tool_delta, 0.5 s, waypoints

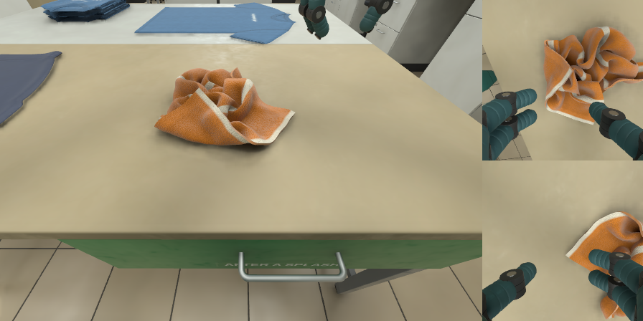R 129 60 288, 0 100 0, -98 0 -19, 52, tips 0 -35 146, 12 34 146, -12 34 146. L -74 1 332, -3 99 -13, 33 13 94, 52, tips 0 35 146, 12 -34 147, -12 -34 147. Base. Head 0 49. Camera 430, 0 75 66, 100 0 0

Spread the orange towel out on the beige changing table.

R446542591500500493501t500500500i500500500m500500500 L516509574504496451501t500501500i500499500m500499500 B500500500
